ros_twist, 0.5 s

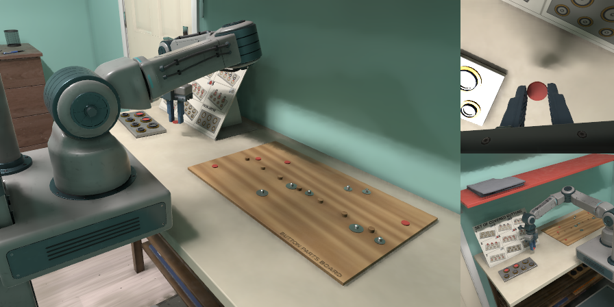R 430 377 63, 1 0 -100, 50 -87 1, 25. Base. Camera -82 -683 484, 52 74 -43, 83 -56 2

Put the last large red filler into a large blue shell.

twist: {linear: {x: -0.077, y: 0.165, z: -0.016}, angular: {x: 0.00, y: 0.00, z: 0.26}}
gripper: {position: 0.023}
cmd_vel: {linear: {x: 0.000, y: 0.000}, angular: {z: 0.000}}
